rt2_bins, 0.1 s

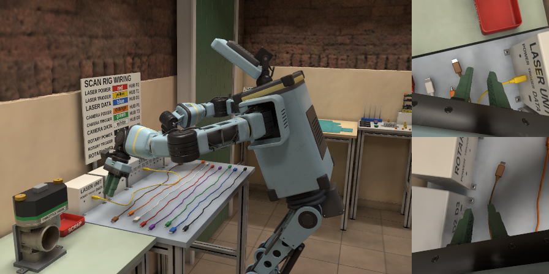R 599 -106 913, 20 -39 -90, -94 -35 -6, 26. L 556 491 916, 19 38 -90, 89 -45 0, 26. Base. Camera -267 1656 1454, 34 -91 -23, -93 -35 1

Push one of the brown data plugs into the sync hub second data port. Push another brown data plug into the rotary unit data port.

0 126 120 127 128 127 114 195 124 129 128 128 128 141 195 128 128 128
